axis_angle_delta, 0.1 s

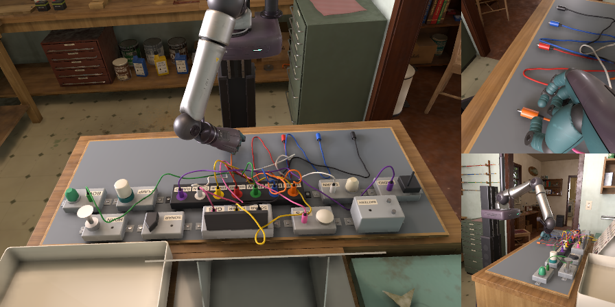R 443 -26 944, -53 -4 -85, 1 100 -5, 7, tips 18 31 105, 18 62 107, 6 43 73, -10 40 65, -21 40 59. Base. Camera 1318 32 1708, -73 -5 -68, 0 100 -6

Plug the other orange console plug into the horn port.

position: 0.0 0.0 -0.5; rotation: 0.57 -0.61 0.55 0.1; gripper: 1.1; thumb: 0.0 -0.3 0.1; index: -0.1 0.4 0.1; middle: 0.0 0.0 0.1; ring: 0.0 0.0 0.1; little: 0.0 0.0 0.1
base: 0.0 0.0 0.0
